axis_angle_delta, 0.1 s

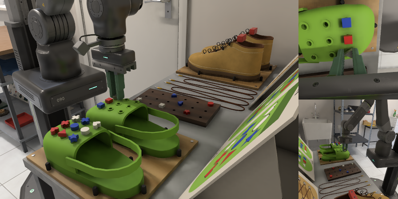R 434 -20 89, 0 0 -100, -99 -15 0, 15. Camera 926 -365 365, -65 61 -45, 70 72 -4

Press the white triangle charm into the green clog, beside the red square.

position: 0.0 0.0 0.0; rotation: -0.56 -0.75 -0.34 0.1; gripper: 3.0
